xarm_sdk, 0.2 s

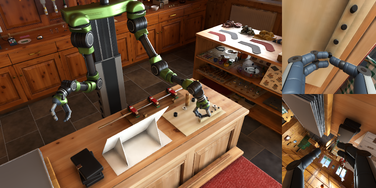R 434 -556 1146, 77 -32 -55, -9 80 -60, 41, tips 0 -30 145, 12 29 147, -12 29 147. L 744 287 918, 0 0 -100, 94 35 0, 1, tips 0 9 129, 12 -10 131, -12 -7 129. Base. Camera 1503 -664 1967, -69 43 -58, 56 83 -6
right.set_servo_cartesian([434.0, -555.9, 1146.3, -132.6, 35.8, -141.1])
right.set_gripper_position(279)
right.move_thumb(0.0, -29.8, 145.4)
right.move_index(11.5, 28.7, 146.5)
right.move_middle(-11.5, 28.6, 146.6)
left.set_servo_cartesian([743.6, 287.3, 917.9, 180.0, -0.1, 110.6])
left.set_gripper_position(6)
left.move_thumb(0.0, 9.4, 129.2)
left.move_index(11.5, -9.9, 131.1)
left.move_middle(-11.5, -7.0, 129.4)
base.move(0.0, 0.0, 0.0)

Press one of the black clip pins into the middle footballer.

right.set_servo_cartesian([434.1, -555.9, 1146.2, -132.6, 35.8, -141.1])
right.move_thumb(0.0, -30.2, 145.9)
right.move_index(11.5, 28.5, 147.0)
right.move_middle(-11.5, 28.4, 147.1)
left.set_gripper_position(0)
left.move_thumb(0.0, 8.0, 128.4)
left.move_index(11.5, -7.3, 129.3)
left.move_middle(-11.5, -7.3, 129.4)
base.move(0.0, -0.2, 0.0)
